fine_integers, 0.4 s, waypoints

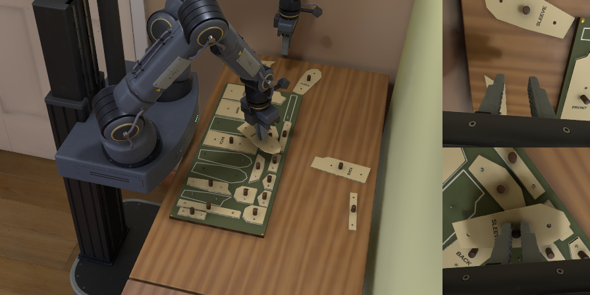R 379 43 75, 9 12 -99, 82 -57 0, 11. L 371 434 110, 0 0 -100, -2 -100 0, 30. Base. Camera 612 -1298 1294, -19 71 -68, 97 26 0
37893,4270,7472,-27212,-14265,-1999,1078,37146,43409,11022,31387,-387,-43,2976,0,0,0

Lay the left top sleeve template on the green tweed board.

30832,-704,6715,-22661,-20366,-1590,0,44302,42445,7662,31390,-88,-59,2976,-11,-24,-3
